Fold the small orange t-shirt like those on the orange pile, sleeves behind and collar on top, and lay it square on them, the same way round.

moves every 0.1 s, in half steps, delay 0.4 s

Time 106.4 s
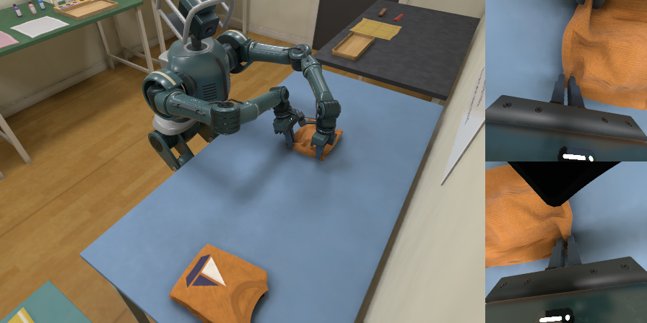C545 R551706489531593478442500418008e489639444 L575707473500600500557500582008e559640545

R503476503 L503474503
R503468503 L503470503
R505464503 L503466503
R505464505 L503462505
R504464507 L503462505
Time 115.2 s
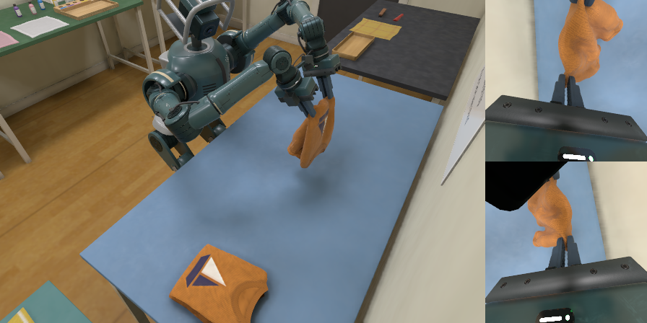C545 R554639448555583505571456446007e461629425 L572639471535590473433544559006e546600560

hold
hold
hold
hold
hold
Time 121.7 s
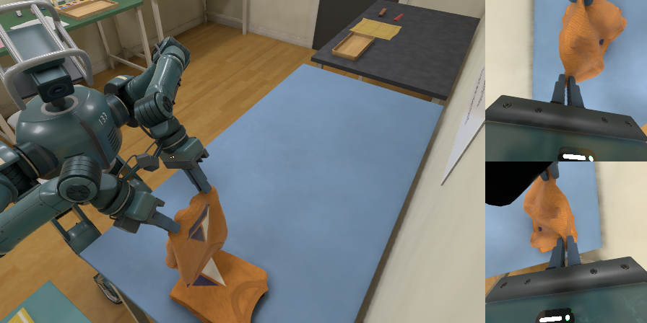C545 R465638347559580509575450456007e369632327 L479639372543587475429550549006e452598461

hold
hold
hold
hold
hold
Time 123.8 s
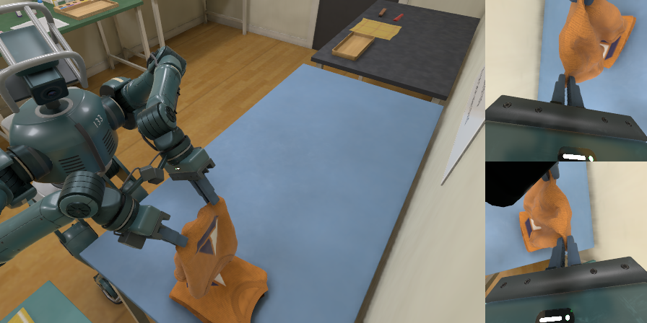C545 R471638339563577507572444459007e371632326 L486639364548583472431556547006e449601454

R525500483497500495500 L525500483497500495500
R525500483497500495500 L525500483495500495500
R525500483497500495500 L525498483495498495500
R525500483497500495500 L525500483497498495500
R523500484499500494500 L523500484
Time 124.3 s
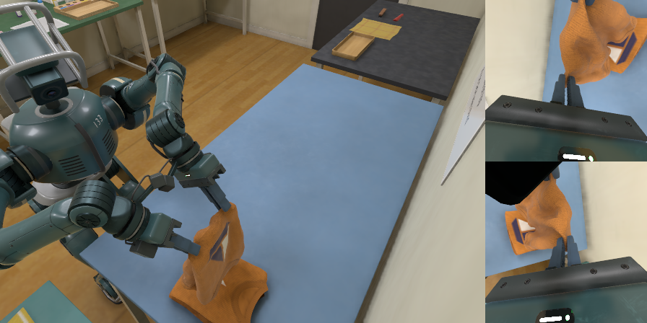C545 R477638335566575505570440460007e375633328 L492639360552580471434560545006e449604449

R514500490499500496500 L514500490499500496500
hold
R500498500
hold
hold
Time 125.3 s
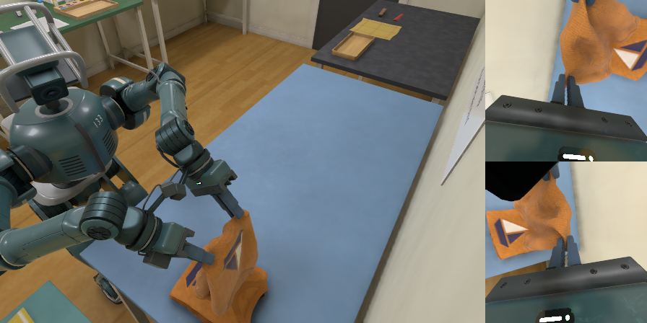C545 R485638330570571503566436462007e379633331 L499639355556576468437565542006e449609444

hold
hold
hold
hold
hold
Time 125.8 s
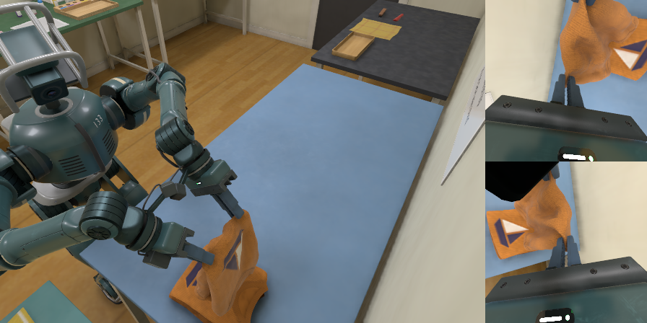C545 R485638330570571503566436462007e379633331 L499639355556576468437565542006e449608444

hold
hold
hold
hold
hold
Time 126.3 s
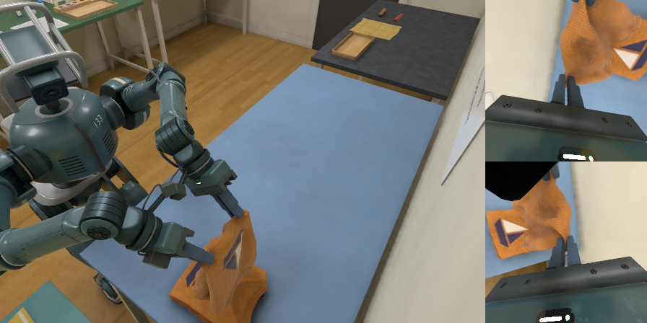C545 R485638330570571503566436462007e379633331 L499639355556576468437565542006e449608444

hold
hold
hold
hold
hold
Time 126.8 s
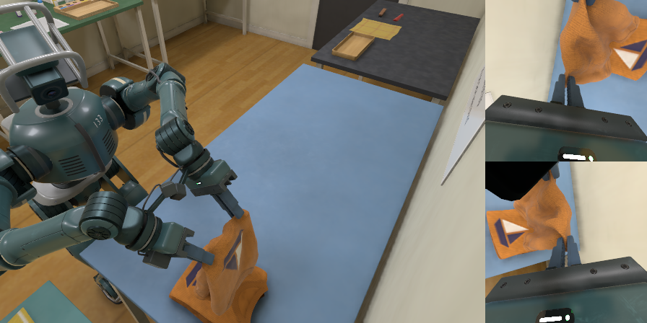C545 R485638330570571503566436462007e379633331 L499639355556576468436565542006e449609444

hold
hold
R516500490497500495500 L518500489495500497500
R534500479493500489500 L534500481492500492500
R540502478493500487500 L540502478491500488500
R538500478492500485500 L538502478492500485500
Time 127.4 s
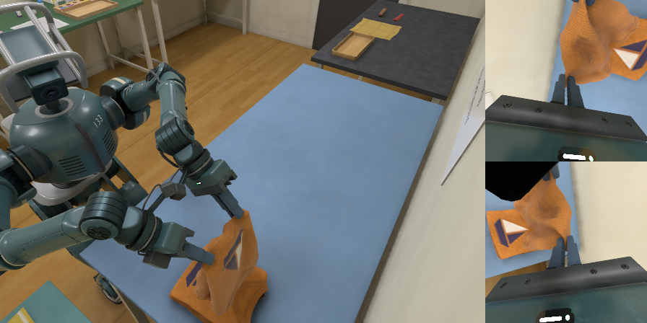C545 R485638330570571503566436462007e379633331 L499639355556576468436565542006e449609444

R534500479492500485500 L534500481493500487500
R532502482493500487500 L532502482491498488500
R531504484493500487500 L532502482491498488500
R529504484493502487500 L529502482493500487500
R527504483493502489500 L527504485493500489500
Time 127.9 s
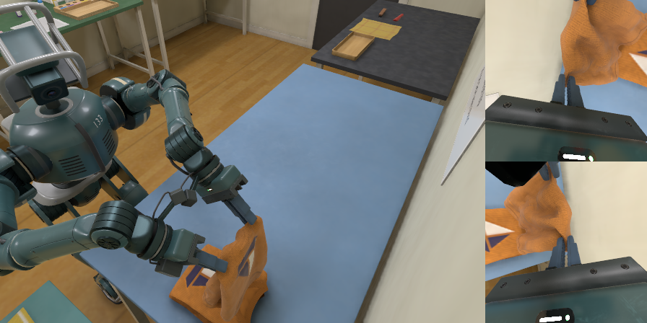C545 R492638325577564499560428466007e383635333 L507639350562569464442572538006e449612441

R525504485493500489500 L525504485493500489500
R522504488493500489500 L521506486493500489500
R517504487493500489500 L517504487493500489500
R516508490493500489500 L518508491493500489500
R516514492493500489500 L516512492493500489500
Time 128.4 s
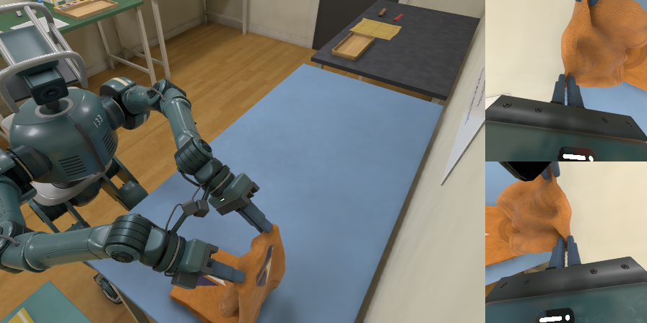C545 R501639320583555495552420470007e386637336 L515640346569560460450580533006e449617437

R516518492495500489500 L516518492495500489500
R514522490495500489500 L514522490496500491500e511522501
R512524491494500491500 L513526493494500491500e519524503
R511524493494500493500 L511524495494500491500e518520506
R507522496496500493500 L507522494496500493500e511518501
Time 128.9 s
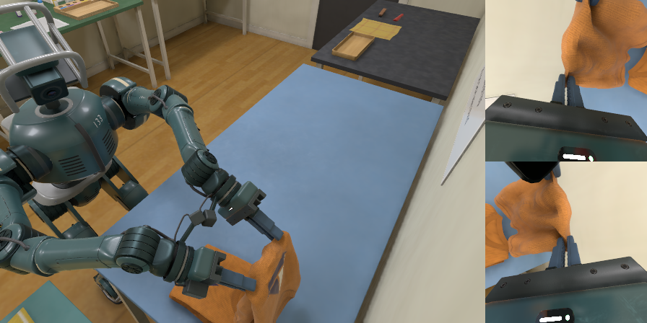C545 R506641317588546492543413475007e388641336 L521642343575550456458587528006e450621436

R503520497 L503518497e506514500
R498514500 L500514500
R495510505 L495510505
R489508507500500502500 L489506507500500502500
R485508508503500503500 L484506508501500504500
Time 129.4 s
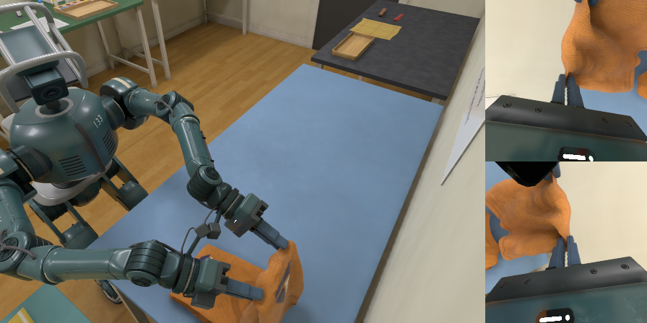C545 R509648316592539490536409479007e388646335 L524649341579542454466591524006e454626436

R480506509503500505500 L480506511503500505500
R477506514503500505500 L479506514503500505500
R475504515503500505500 L477506514503500505500
R475506515504500507500 L475506515504500507500
R477508514504500507500 L475506515504500507500
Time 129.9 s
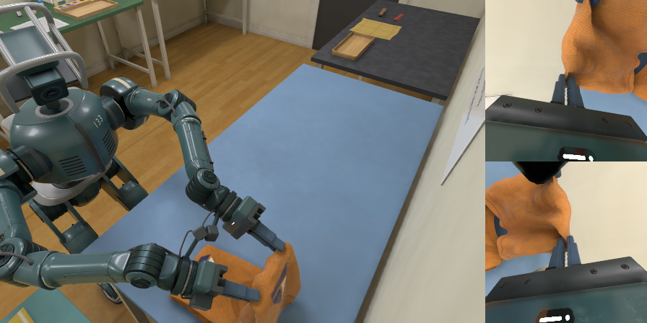C545 R507651317591539490537409479007e385648333 L522652342578543454464590524006e455625438

R479508514504500507500 L477506514504500507500
R478508512504500507500 L478508512504500507500
R478506512504500507500 L478508512504500507500
R478508512504500507500 L478510512506500507500
R481508513506498509500 L479510514506500509500
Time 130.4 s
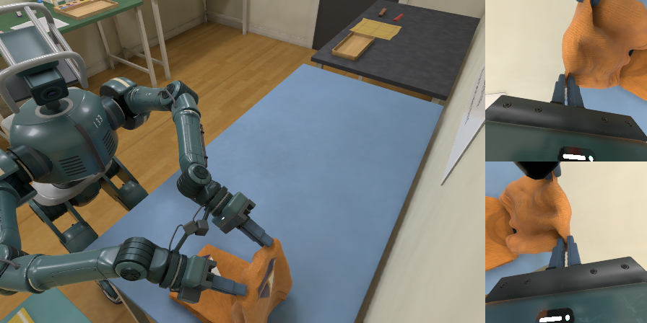C545 R501653320589545492542412476007e379648329 L515653346575549456459587527006e457621443

R479510514506500509500 L478508512504500509500
R479508514506500509500 L478508512505500511500
R479510514505500511500 L478510512507500511500
R478510512505500511500 L479512514507500511500
R478510512507500511500 L479510514507500511495
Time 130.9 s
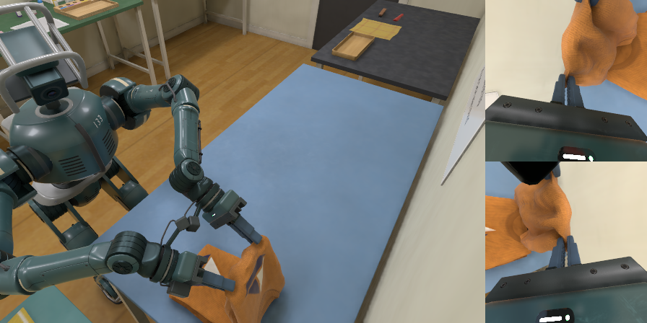C545 R495655324585552494548417472007e376647326 L509656349572556458453583531006e458618446

R478512512507500511500 L478510512506500509500
R479512514506500509500 L478514512504500509500
R481514513506500509500 L481514513504500509500
R480516511504500509500 L480514511506500509500
R482516511504500509500 L482516509506500509500
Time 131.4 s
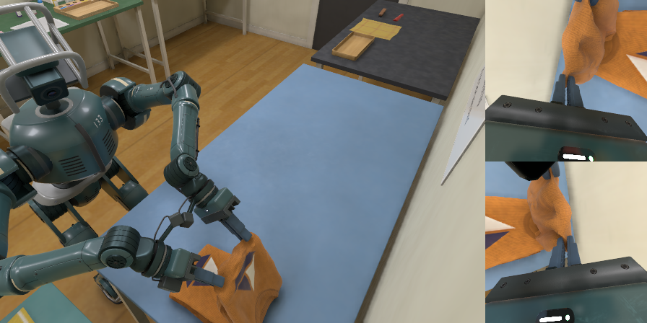C545 R489657327581559496555423469007e373647325 L504658352566564461446577534005e458617448

R489510507 L489512507
L497504503
hold
hold
hold
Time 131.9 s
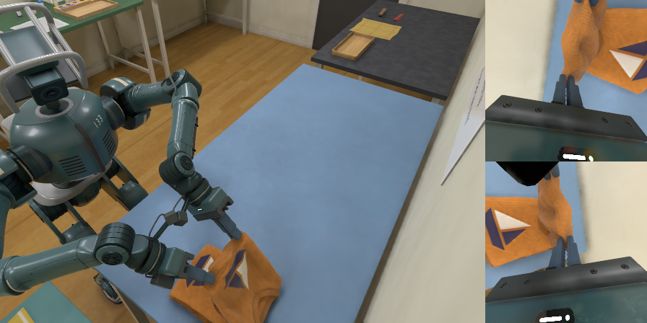C545 R483661330575566500562430464007e371647324 L498662356560572465440570539004e459616450

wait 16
R491508504503498503500 L493508504503500505500
R482518511506498507500 L485516508504500509500e500496502
R480524511506500509500 L482522511504500509500
R480522511504500509500 L480522511504500507500
R482524511504500509500 L480526511506500509500
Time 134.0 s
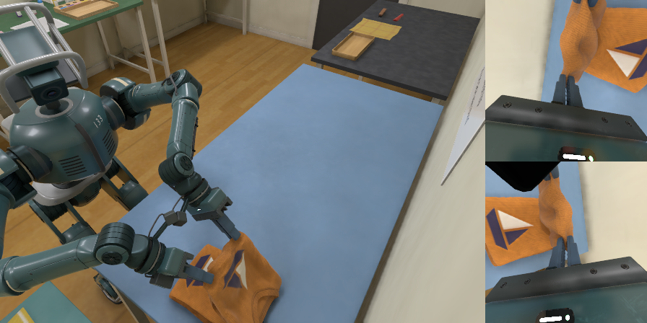C545 R483662331574567500562431464007e371647324 L497663356560572465439569539004e459616450

R482524511504500509500 L482526511506500509500
R482526511504500509500 L482524511504500507500
R482526511506500507500 L482522511504500507500
R484524510506500507500 L484522508504500507500
R485522508504500507500 L485524508504500507500
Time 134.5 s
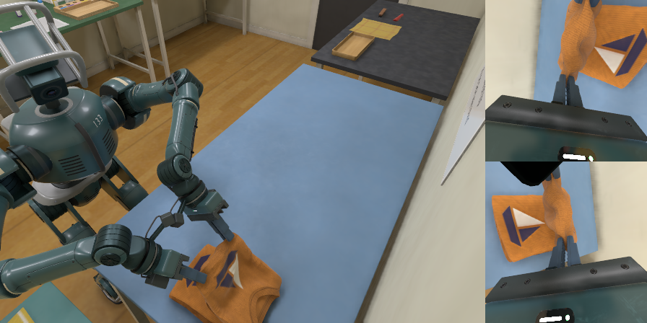C545 R478667334569572504567437461007e368648322 L493668359554578469434563542004e460616450

R486522510504500507500 L486522510504500507500
R485520508504500507500 L486522510504500507500
R485520508503500505500 L485522508504500507500
R487520507503500505500 L487522507504500507500
R487522507503500505500 L487520507503500505500
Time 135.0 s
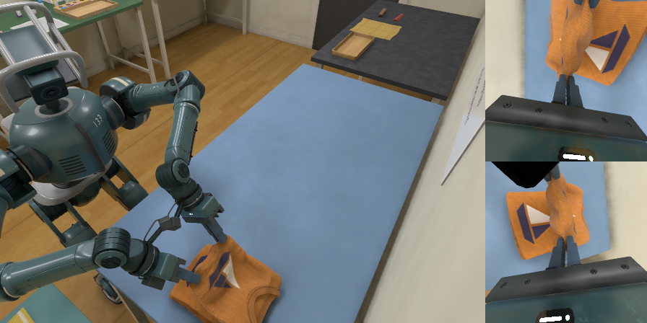C545 R474673336564576507571443459007e366650322 L488674361549582471431557544004e461618451

R487520507503500505500 L487520507503500505500
R487520507503500505500 L487520507503500505500
R489520507503498505500 L489520507503500505500
R489520507503498505500 L491520506503500505500
R489520505501500506500 L491520504503500505500
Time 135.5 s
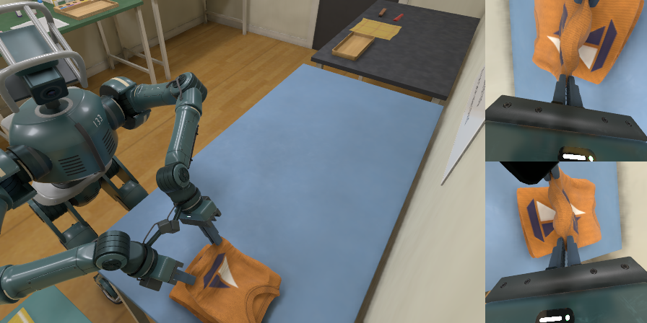C545 R470680338559580509575449457007e365652321 L484680363543586474427551546004e462620452

R491520504501500506500 L489520505503500505500
R493518504503500503500 L489520505
R495512503
R498504500500500502500 L498504500500500502500
R500500500
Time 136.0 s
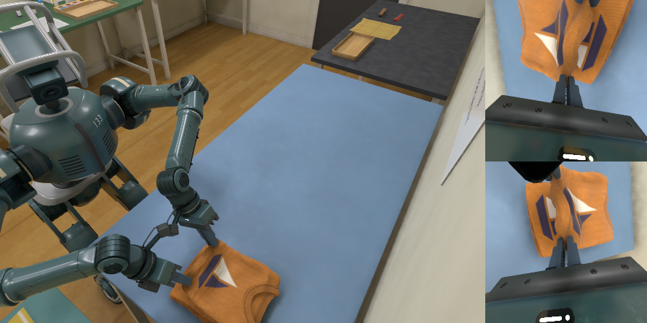C545 R467685340555582512577454456007e363654320 L481686365539589477424545547004e463622451

hold
hold
hold
hold
hold
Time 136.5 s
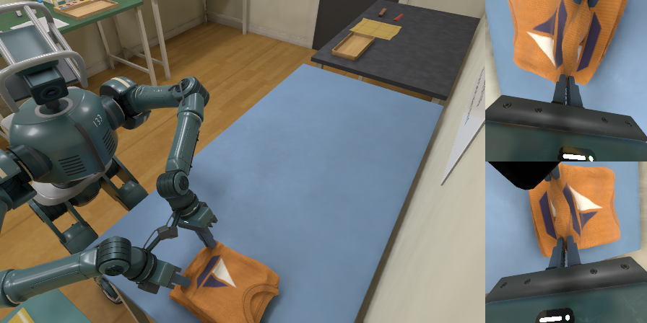C545 R466688341554583513578457455007e363655320 L480689366537590478424543548004e464623451

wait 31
R497504503500502500500 L497502503
R493506504 L495504505502502500500
R491506504 L493504506
R491504506500500498500 L491506504500500500500
R491506506 L491506504
R491506506 L493506506
R491504504 L493506506
R491504506 L491506506
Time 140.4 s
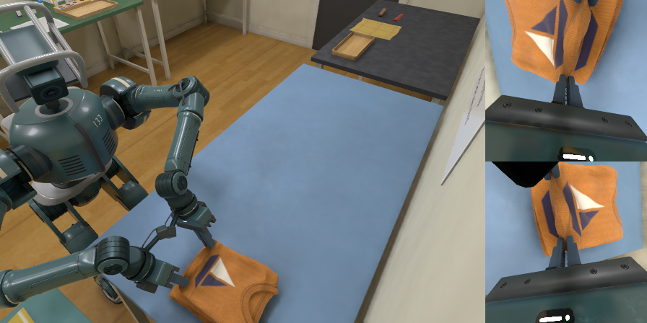C545 R464689341554583512578456455007e362655320 L479689367538590478424543549004e464623452

R493506506 L491504504
R493506506 L491504506
R491506504 L491506506
R491506504 L493506506
R491506504 L491506504
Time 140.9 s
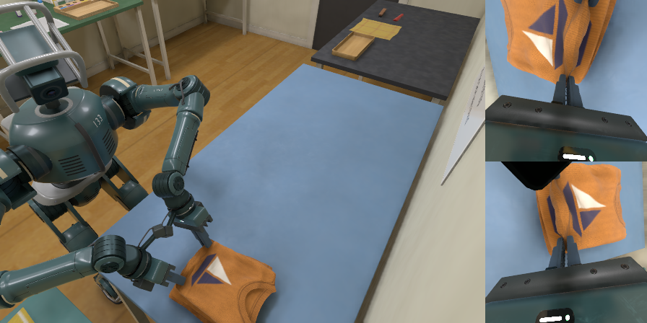C545 R462690343554583512577456455007e360656319 L477691368538590478424544548004e464622452

R493504506 L491504504
R495502503 L495502503
hold
hold
hold
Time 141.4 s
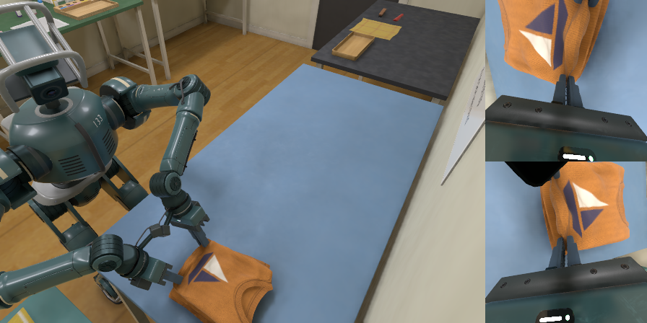C545 R459692344554583512577456455007e358657319 L474693369538590478424543548004e464622453

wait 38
R500502500500500502500 L498502500
R500504500501500504500 L498506500502502500500
R499504502 L496506501
R496502501502500501500 L496504501502502501500
R494502501 L496502501502502501500
R496500501500500502508 L497500503502504500510
